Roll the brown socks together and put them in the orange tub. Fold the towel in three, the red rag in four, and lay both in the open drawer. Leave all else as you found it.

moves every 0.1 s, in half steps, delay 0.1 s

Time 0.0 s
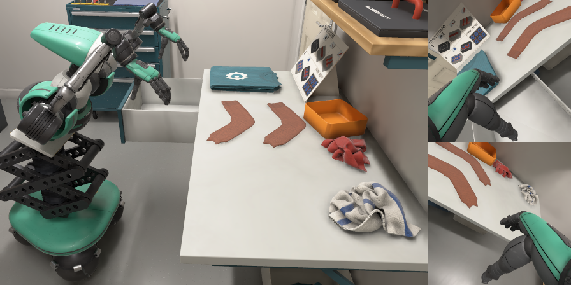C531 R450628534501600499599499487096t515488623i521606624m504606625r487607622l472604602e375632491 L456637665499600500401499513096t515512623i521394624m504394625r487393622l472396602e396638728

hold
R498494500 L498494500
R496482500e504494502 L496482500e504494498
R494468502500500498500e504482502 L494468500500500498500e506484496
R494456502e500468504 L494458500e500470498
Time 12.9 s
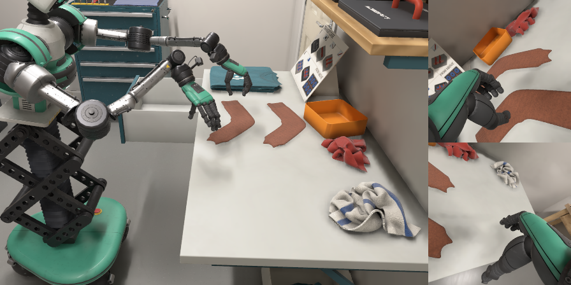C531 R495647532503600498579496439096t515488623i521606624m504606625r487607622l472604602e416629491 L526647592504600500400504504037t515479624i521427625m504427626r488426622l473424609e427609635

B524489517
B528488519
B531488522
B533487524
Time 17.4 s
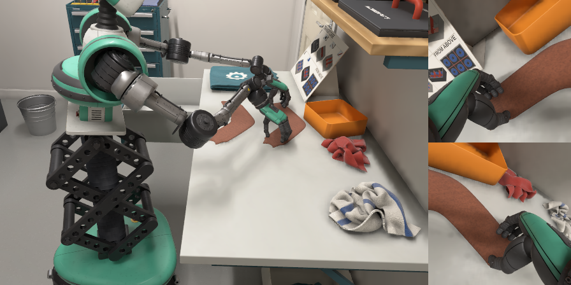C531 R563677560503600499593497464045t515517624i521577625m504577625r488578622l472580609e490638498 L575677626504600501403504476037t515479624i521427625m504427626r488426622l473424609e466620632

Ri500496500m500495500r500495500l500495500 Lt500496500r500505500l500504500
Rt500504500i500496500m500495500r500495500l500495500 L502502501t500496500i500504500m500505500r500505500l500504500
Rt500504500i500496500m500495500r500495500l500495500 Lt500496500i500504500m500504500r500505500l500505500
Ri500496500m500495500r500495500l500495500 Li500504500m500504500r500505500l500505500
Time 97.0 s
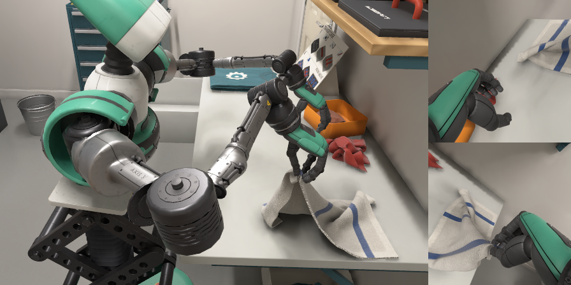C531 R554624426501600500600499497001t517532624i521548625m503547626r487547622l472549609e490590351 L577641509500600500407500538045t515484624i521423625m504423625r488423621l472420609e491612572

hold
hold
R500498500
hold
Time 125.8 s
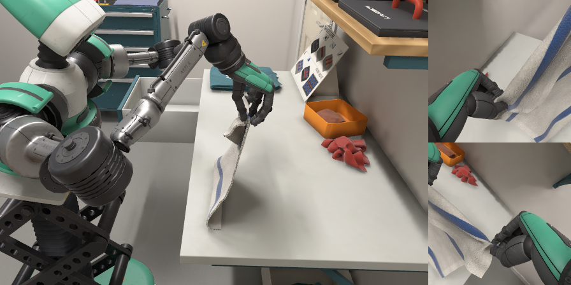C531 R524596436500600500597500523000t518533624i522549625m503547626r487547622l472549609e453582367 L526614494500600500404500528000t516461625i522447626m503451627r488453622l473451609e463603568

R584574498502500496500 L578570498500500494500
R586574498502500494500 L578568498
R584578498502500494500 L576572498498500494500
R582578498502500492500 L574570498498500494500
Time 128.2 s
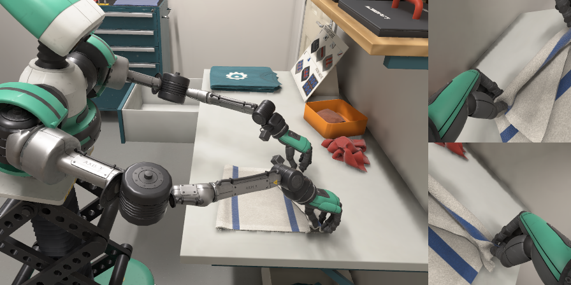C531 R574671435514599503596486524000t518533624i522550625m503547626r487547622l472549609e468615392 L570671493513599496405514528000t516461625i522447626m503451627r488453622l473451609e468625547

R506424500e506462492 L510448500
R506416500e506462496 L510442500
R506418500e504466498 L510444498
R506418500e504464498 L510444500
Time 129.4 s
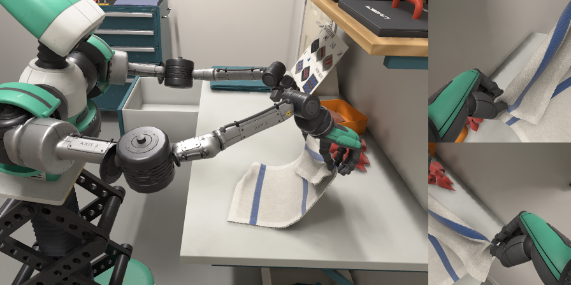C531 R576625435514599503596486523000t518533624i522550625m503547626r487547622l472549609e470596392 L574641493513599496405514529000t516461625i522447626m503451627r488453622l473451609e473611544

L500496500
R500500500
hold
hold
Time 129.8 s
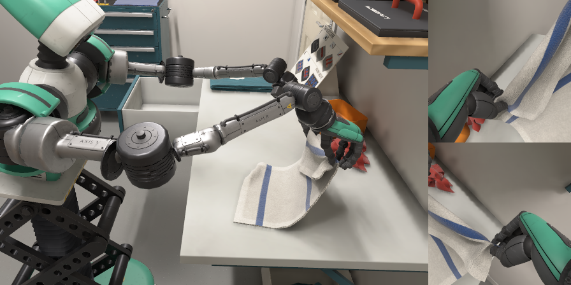C531 R576621435514599503596486523000t518533624i522550625m503547626r487547622l472549609e470594392 L575638493513599496405514529000t516461625i522447626m503451627r488453622l473451609e473610544

hold
hold
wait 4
R468472501500500502500e489482472 L470472501500498502500
R438444502500500504500 L442446502500498504500
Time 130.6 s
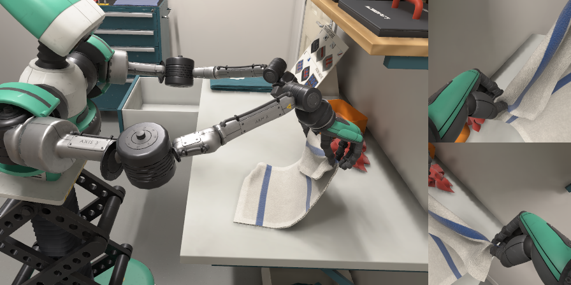C531 R575621435514599503596486523000t518533624i522550625m503547626r487547622l472549609e470594392 L575638493513599496405514529000t516461625i522447626m503451627r488453622l473451609e473610544

R418428500498500506500 L424430502500500506500
R414432502498500508500 L422434500502500508500e487480542
R416436502498500508500 L424438500502500508500e487478540
R418438502498500508500 L424442502502500508500
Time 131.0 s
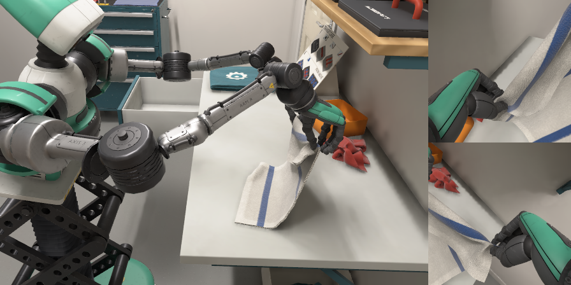C531 R561609435510599502597489523000t518533624i522550625m503547626r487547622l472549609e465588382 L561626493510599497405511528000t516461625i522447626m503451627r488453622l473451609e471608553

R416440502498500508500 L420446502
R412440502498500508500e473472469 L416444500502502506500
R410440503498498508500e473472471 L414444500502502508500
R412438502e475468477 L416442500500500508500
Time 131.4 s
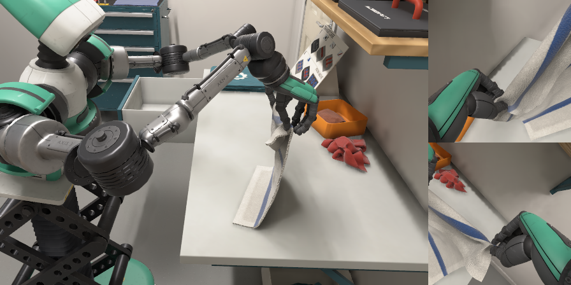C531 R544598435506600501597494523000t518533624i522550625m503547626r487547622l472549609e460584375 L545615494507600498404507528000t516461625i522447626m503451627r488453622l473451609e468605560

R416440502498500508500 L418444502500500508500
R418432502 L420438500502500506500
R416438502498500506500 L416446502502500506500
R414440502 L414446500
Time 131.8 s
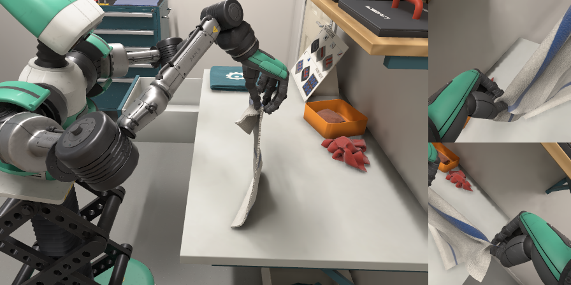C531 R529587436503600500597497523000t518533624i522549625m503547626r487547622l472549609e455578370 L530605494503600499404503528000t516461625i522447626m503451627r488453622l473451609e466600564

R410446503500500504500 L410450501500500504500
R414452500 L414456502e489468518
R444468502e484482492 L442472502e488472516
R478488501
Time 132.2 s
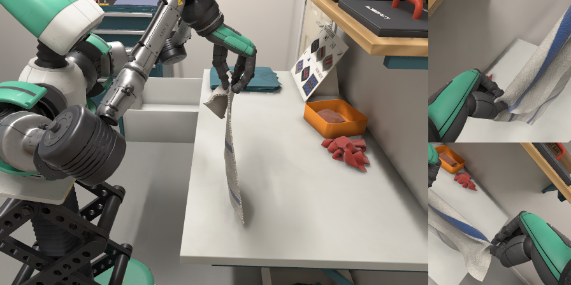C531 R509574436501600500597499523000t518533624i522549625m503547626r487547622l472549609e451574368 L511594495501600500404501528000t516461625i522447626m503451627r488453622l473451609e464596567

hold
hold
hold
hold
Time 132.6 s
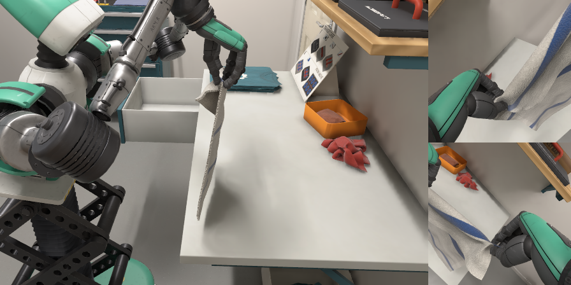C531 R506573436500600500597500523000t518533624i522549625m503547626r487547622l472549609e450572367 L508593495500600500404500528000t516461625i522447626m503451626r488453622l473451609e463594568

R496496500 L496496500
hold
hold
hold
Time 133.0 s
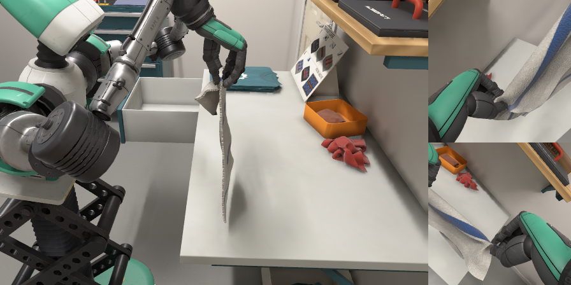C531 R506573436500600500597500523000t518533624i522549625m503547626r487547622l472549609e450572367 L507593495500600500404500528000t516461625i522447626m503451626r488453622l473451609e463594568

hold
L498498500
hold
hold
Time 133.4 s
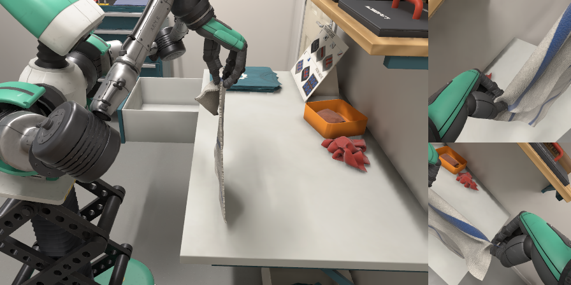C531 R506573436500600500597500523000t518533624i522549625m503547626r487547622l472549609e450572367 L508593495500600500404500528000t516461625i522447626m503451626r488453622l473451609e463594568

hold
hold
hold
hold
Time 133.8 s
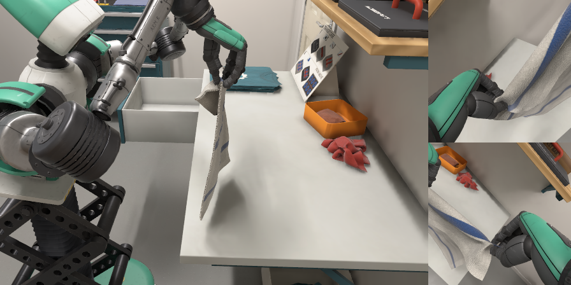C531 R506573436500600500597500523000t518533624i522549625m503547626r487547622l472549609e450572367 L507593495500600500404500528000t516461625i522447626m503451626r488453622l473451609e463594568

hold
hold
hold
hold
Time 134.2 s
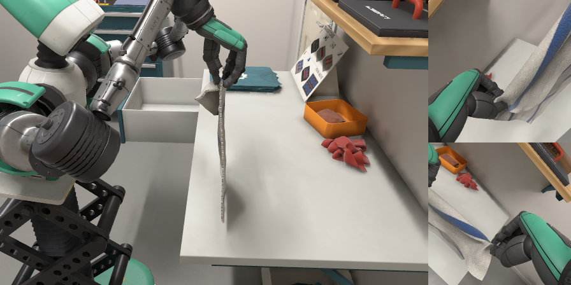C531 R506573436500600500597500523000t518533624i522549625m503547626r487547622l472549609e450572367 L507593495500600500404500528000t516461625i522447626m503451626r488453622l473451609e463594568

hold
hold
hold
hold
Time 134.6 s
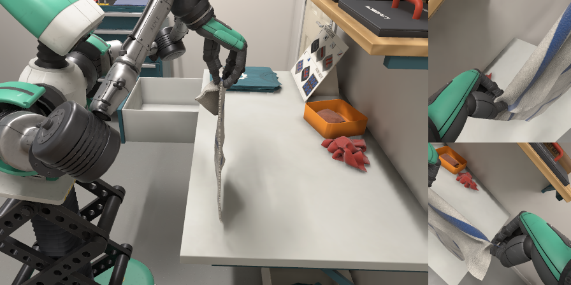C531 R506573436500600500597500523000t518533624i522549625m503547626r487547622l472549609e450572367 L507593495500600500404500528000t516461625i522447626m503451626r488453622l473451609e463594568

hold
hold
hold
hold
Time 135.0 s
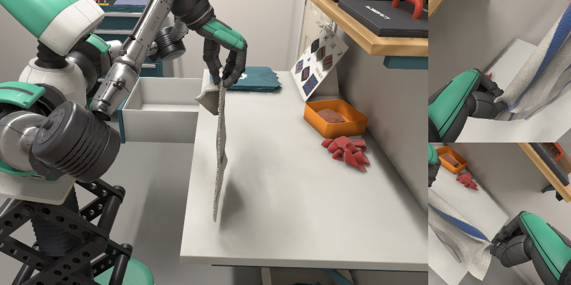C531 R506573436500600500597500523000t518533624i522549625m503547626r487547622l472549609e450572367 L507593495500600500404500528000t516461625i522447626m503451626r488453622l473451609e463594568

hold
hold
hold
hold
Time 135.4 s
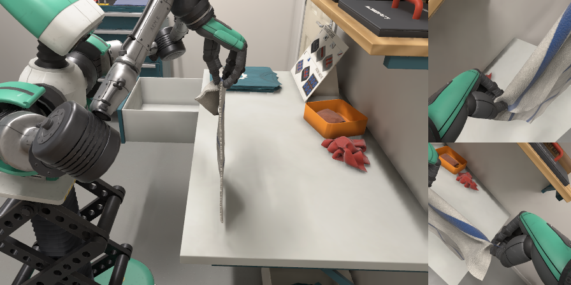C531 R506573436500600500597500523000t518533624i522549625m503547626r487547622l472549609e450572367 L507593495500600500404500528000t516461625i522447626m503451626r488453622l473451609e463594568

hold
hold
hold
R530524499 L530528499
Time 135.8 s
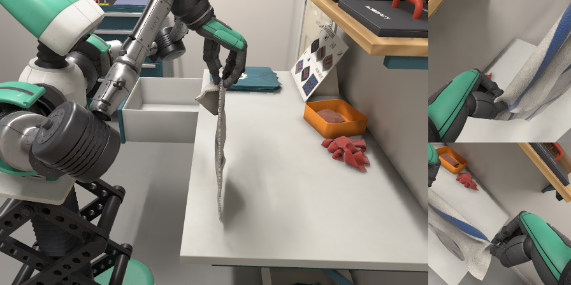C531 R506573436500600500597500523000t518533624i522549625m503547626r487547622l472549609e450572367 L507593495500600500404500528000t516461625i522447626m503451626r488453622l473451609e463594568

R560548500 L560554498
R580562500 L580570496
R584560500500500498500 L582568498500500498500
R584558498502500496500 L580564498500500494500
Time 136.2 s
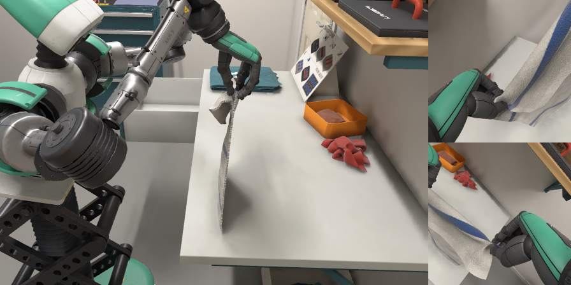C531 R516580436500600500597500523000t518533624i522549625m503547626r487547622l472549609e453576368 L517601494500600500404500528000t516461625i522447626m503451626r488453622l473451609e464598567

R582556498502500494500e518522513 L576560498
R584554498502500492500 L576558498498500494500
R586554498502500492500 L578560500498500492500
R588554498502500494500 L578560500498500492500
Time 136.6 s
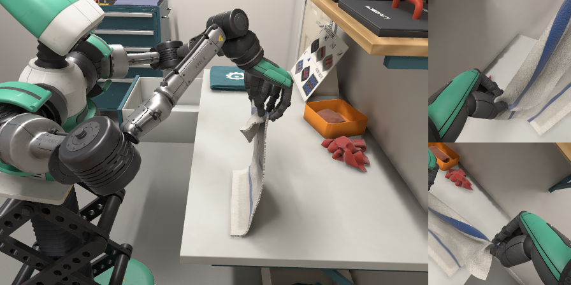C531 R533592436503600501597497523000t518533624i522549625m503547626r487547622l472549609e457581372 L533614494502600499404502528000t516461625i522447626m503451627r488453622l473451609e465604564

R588554500502500494500 L574560500498500492500e508518484
R586556498502500492500 L572560498498500492500
R584556498502500492500 L572558500498500492500
R582558498502500492500e523520537 L570558498498500492500
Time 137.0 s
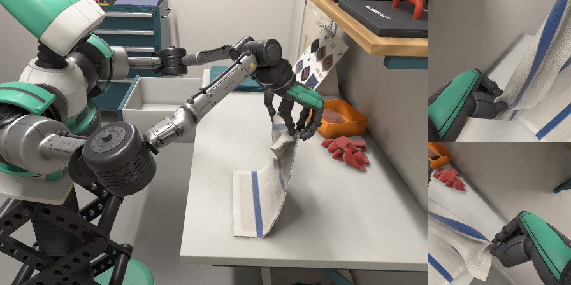C531 R552604435506600502597493523000t518533624i522550625m503547626r487547622l472549609e463586378 L549627493507600498404507528000t516461625i522447626m503451627r488453622l473451609e467608560

R582560498502500492500e521520541 L570558500498500492500
R582560498502500490500e523524547 L568560498498500492500
R578558498502500492500e524524555 L564554498498500492500
R550538499502500494500 L540536499500500494500
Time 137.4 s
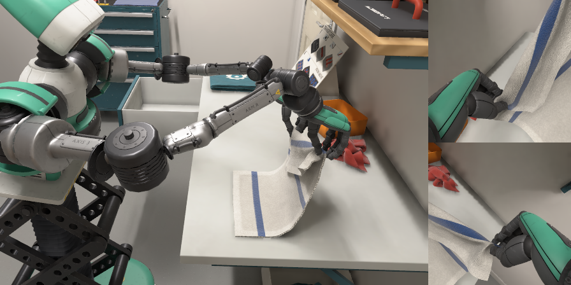C531 R569616435511599502597489524000t518533624i522550625m503547626r487547622l472549609e468591387 L564639493511599496405511528000t516461625i522447626m503451627r488453622l473451609e470612553

L516512502
R500496500
hold
hold
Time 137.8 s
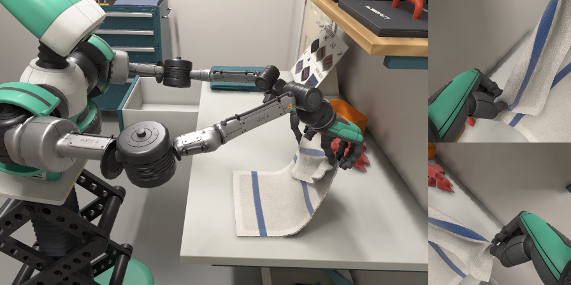C531 R575621435513599503596486524000t518533624i522550626m503547626r487547622l472549609e470593392 L569644493513599496405514528000t516461625i522447626m503451627r488453622l473451609e471613550

hold
hold
hold
hold
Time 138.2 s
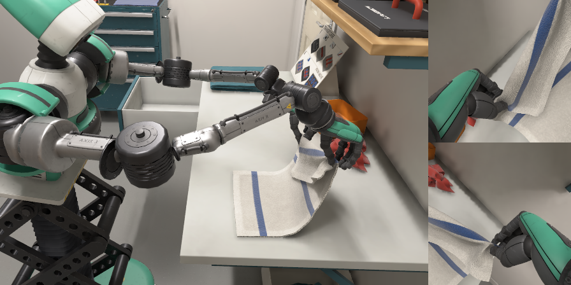C531 R575621435514599503596486523000t518533624i522550626m503547626r487547622l472549609e470593392 L569644493513599496405514528000t516461625i522447626m503451627r488453622l473451609e471613550

hold
hold
hold
hold
R500538500500500498500 L502520500
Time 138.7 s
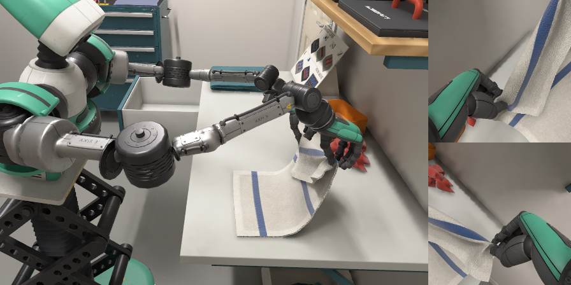C531 R575621435514599503596486523000t518533624i522550626m503547626r487547622l472549609e470593392 L569644493513599496405514528000t516461625i522447626m503451627r488453622l473451609e471613550

R500580500 L506542500500500498500
R500606500502500498500t504543477 L508558498
R502600500502500496500 L510554498498500498500
R500594500 L508550500
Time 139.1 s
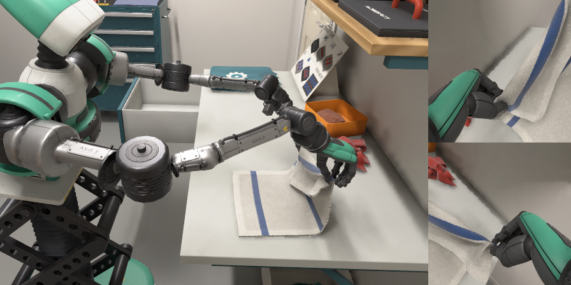C531 R576637435515599504596485523000t518533624i522550626m503547626r487547622l472549609e469600390 L571652493514599496405515528000t516461625i522447626m503451627r488453622l473451609e470616549

R498588500502500496500e494534494 L506548500500500498500
R498580500 L506544500
R500572498 L508542500500500498500
R498568500500500498500 L508540500
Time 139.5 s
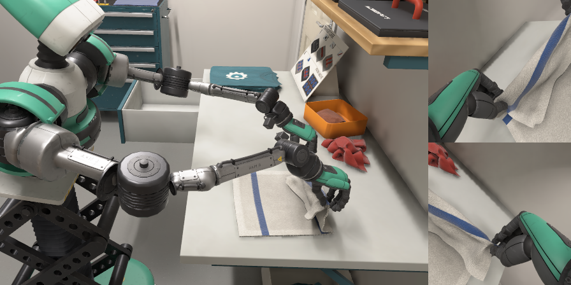C531 R576655435517598504596482523000t518534624i522550626m503548626r487547622l472549609e468607389 L572662493515599496405516528000t516461625i522447626m503451627r488453622l473451609e470620547

R498564502 L508538502500500498500
R500562500 L508538500
R500558500500502498500 L508534500500500498500
R498538500 L504522500
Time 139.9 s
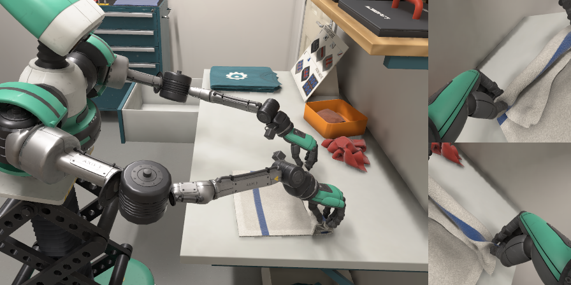C531 R576668435518598504595482523000t518534624i522550626m503548626r487547622l472549609e468614391 L574670493516599495406517528000t516461625i522447626m503451627r488453622l473451609e470623544

hold
hold
hold
hold
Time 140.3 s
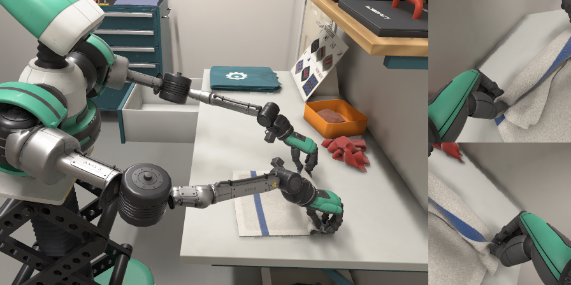C531 R576671435519598504596481523000t518534624i522550626m503548626r487547622l472549609e467616392 L575672493517599495406517528000t516461625i522447626m503451627r488453622l473451609e470624542

hold
L502500500
L502502500
hold
hold
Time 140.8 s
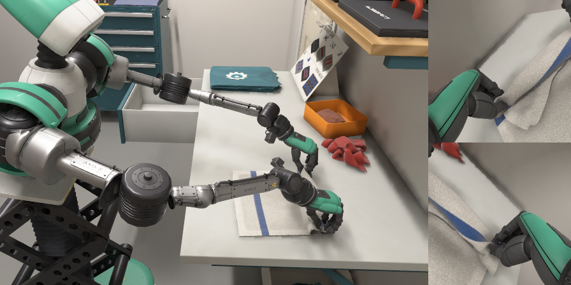C531 R576671435519598504596481523000t518534624i522550626m503548626r487547622l472549609e467616392 L575672493517599495406517528000t516461625i522447626m503451627r488453622l473451609e470624542

hold
Rt503538480i497477488m502490493r500502500l499502500 L500498500t505459477i497522489m502511493r499497500l499498500
R500498500t500520492i499495496m501505498r499512501l498510501 Lt502481491i499505497m501496498r499492500l498489501
R500496500t498496499i500515500m500522502r500521501l499521501 L500496500t499509499i499486500m501486499r499481501l498477501
R500494500t498486500i500521500m500523500r499523500l500523500 L500492500t499520500i499481500m501481500r500478501l500476500
R500486500t497481501i499521499m501519499r501515499 L500484502t498524500i499481498m501484499r501485500
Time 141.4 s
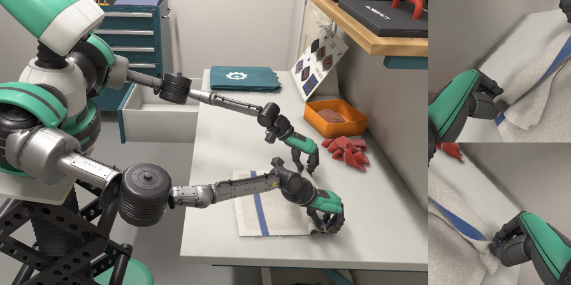C531 R576671435519598504596481523004t517536623i521555626m503555626r487558623l471558610e467616392 L575672493516599495406517528001t516460624i522442626m504445625r487445622l471441610e470624542

R500478500t499486501r501508499l501508499 L500478502t499516500i500488499m500486499r501490499
R500466500t500495501i500504500m501503500l501504499 L500466500t500505500i500497500m500493500r500495499l501498499e502484510
R500456500 L500456498t500499500i500501500r500496500e504478510
R500442500t500501500 L498444500i500502500
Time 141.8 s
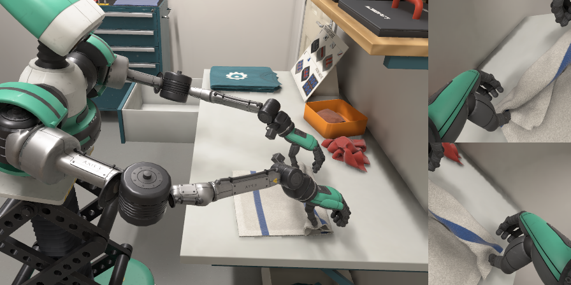C531 R576668435519598504596481523040t515519624i521575625m504574625r487573622l472574610e467614391 L575669493516599495406517528040t515481624i521425625m504428625r488429622l472425610e470622543

R496436500t500501500e500468484 L494436500m500501500
R476444499e491472466 L478442503498500500500
R452456499e478480447 L454456505
R420474498e464490427 L424472508
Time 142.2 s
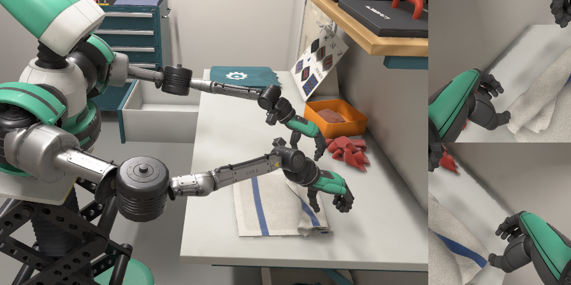C531 R575657435519598504596481522039t515520624i521574626m504573626r488574622l472576609e467609387 L574658493517598495406517528038t515480624i521427625m504426626r487426622l473424609e470618547

R398488499e454496419 L402486509
R388504499500504504500e450502425 L394502511500494502500
R390518499498508508500e456506443 L396516511500488506500
R396536499498516514500e465506459 L400536509502480512500
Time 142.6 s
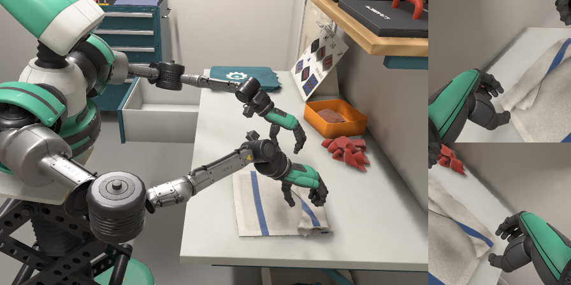C531 R559652434519598504595480522039t515520624i521574626m504573626r488574622l472576609e458608371 L558653495517598495406518528038t515480624i521427625m504427625r487426622l473424609e463620562

R402548499499524518500 L404552509502474516500
R402556501499528520500 L406560509503468518500
R408552501497526520500 L412556508503470518500
R440534500498518514500 L444536506502480512500
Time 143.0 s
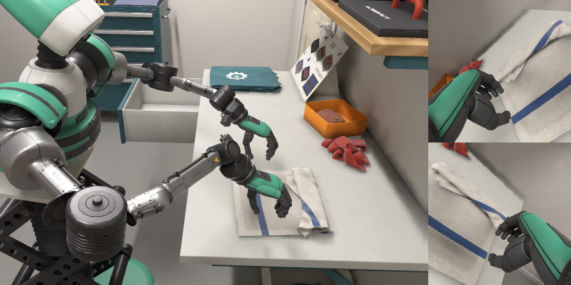C531 R537659434511599502599489509039t515520624i521574626m504573626r488574622l472576609e452610364 L538660497510599498401511513038t515480624i521427625m504427625r487426622l473424609e456624569

L478516501
R498504500 L498504500500498502500
hold
L500500500
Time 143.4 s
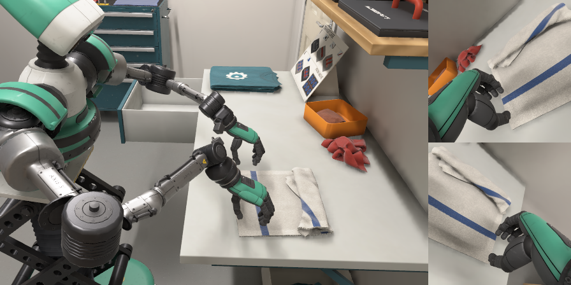C531 R527665434504600500600496499039t515520624i521574626m504573626r488574622l472576609e451611364 L528666498504600500400504501038t515480624i521427625m504427625r487426622l473424609e454627570

hold
hold
L498500498
hold
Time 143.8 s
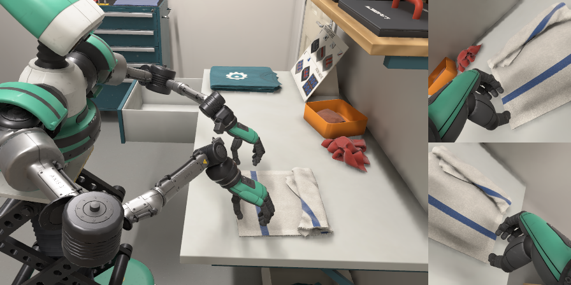C531 R527665434504600500600496499039t515520624i521574626m504573626r488574622l472576609e451612364 L528667498504600500400504501038t515480624i521427625m504427625r487426622l473424609e454627570

hold
hold
R504522500500496500500 L496520500
R510542502500492500500 L494542500500498500500e494508502
R510550502 L494550502
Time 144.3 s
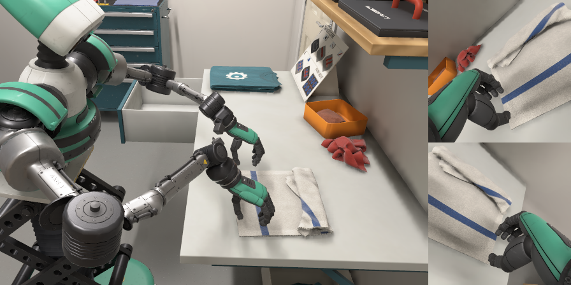C531 R527666434504600500600496499039t515520624i521574626m504573626r488574622l472576609e451612364 L528667498504600500400504501038t515480624i521427625m504427625r487426622l473424609e454627570

R506540502500496500500 L498540502
R502532500 L498532500
R500524500 L498526500
R498516500 L498514500
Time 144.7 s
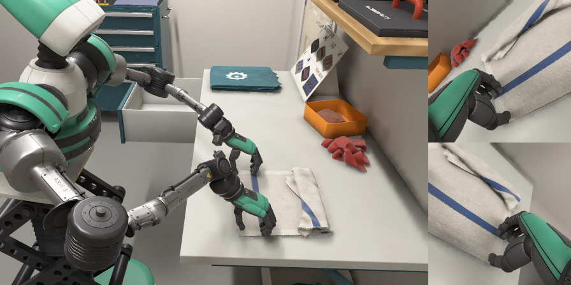C531 R529675435503600500600497503039t515520624i521574626m504573626r488574622l472576609e451616365 L527676498504600500400504500038t515480624i521427625m504427625r487426622l473424609e453629569

hold
L500512500t501501501
hold
Rt500502501i500496500m500497500r500497500l500496500 Lt501499501i500502500m500503500r500503500l500503500
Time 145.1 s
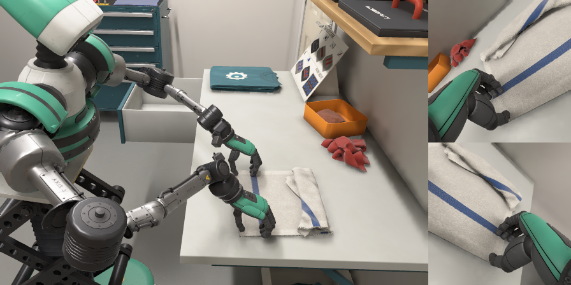C531 R529677435504600501600496503038t515521624i521574626m504573626r488574622l472576609e451616366 L526677498504600500400504500037t514479624i521427625m504427625r487426622l473424609e452630569

R500508500t500504501i500494500m500495500r500495500l500494500 Lt501496500i500505500m500505500r500505500l500505500
Rt500504500m500495500r500495500 L500510502t501496500m500505500r500505500l500505500
Rt500506500i500494500m500495500r500495500l500495500 Lt501495500i500505500m500505500r500505500l500505500
R502508498t501507500i500494500m500495500r500495500l500495500 Li500505500m500505500r500505500l500505500
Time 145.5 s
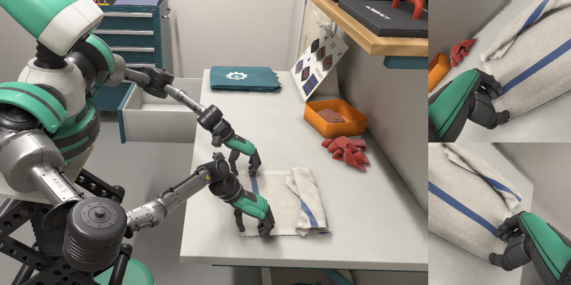C531 R529676435503600501600497503032t514522625i521569626m504569625r488570622l472571609e451616366 L526677498504600500400504500032t514477624i521430625m504431625r488430622l472429609e452630569

Ri500494500m500495500r500495500l500495500 Lt501496500i500505500m500505500r500505500l500505500
Rt500507500i500493500m500495500r500495500l500495500 Lt501496500i500505500m500505500r500505500l500505500
Rt500507500i500493500m500495500r500495500l500495500 L502510500t501495500i500505500m500505500r500505500l500505500
Rt500507499i500493499m500495500r500495500l500495500 Lt501495500i500505500m500505500r500505500l500505500
